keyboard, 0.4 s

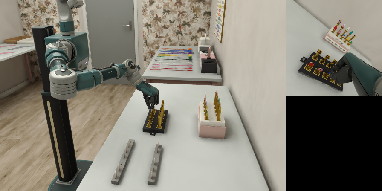R 31 495 1040, 4 100 -1, 96 -4 -26, 0, tips 15 37 125, 17 51 125, 6 44 71, -10 40 63, -21 39 57. Base. Camera 579, -1 39 92, 100 2 0

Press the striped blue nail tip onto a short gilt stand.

> d1 f4 s3 i4 e3 j2
